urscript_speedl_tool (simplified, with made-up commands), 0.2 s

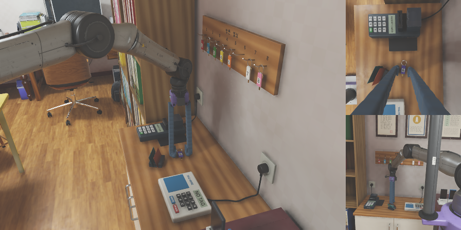R 10 771 1072, 0 100 0, 99 0 14, 42. Camera 799, -2 47 88, 100 3 0

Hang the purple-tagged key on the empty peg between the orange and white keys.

speedl(in_tool([0.002, 0.000, 0.018, 0.00, 0.00, 0.00]), a=5)
rq_move(198)
